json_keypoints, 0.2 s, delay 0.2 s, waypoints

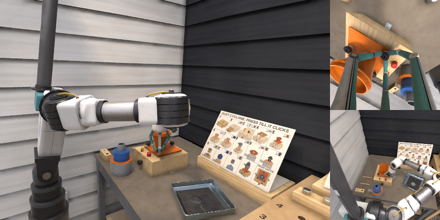R 537 -102 123, 17 26 -95, -99 7 -16, 20, tips 0 -16 198, 15 7 198, -14 10 199. Base. Camera -25 -962 579, 55 81 -22, 83 -56 4
{"arm": {"points": [517.2, -133.0, 237.5, 557.2, -103.1, 126.5, 517.3, -100.5, 120.2], "thumb": [0.0, -16.1, 198.3], "index": [15.1, 6.5, 198.4], "middle": [-13.8, 10.4, 198.8]}, "base": [0.0, 0.0, 0.000]}

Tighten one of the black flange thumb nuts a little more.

{"arm": {"points": [505.0, -120.8, 238.4, 557.8, -113.2, 128.1, 515.2, -89.1, 120.5], "thumb": [0.0, 13.8, 186.3], "index": [-23.5, -10.2, 179.4], "middle": [20.7, -14.6, 179.5]}}
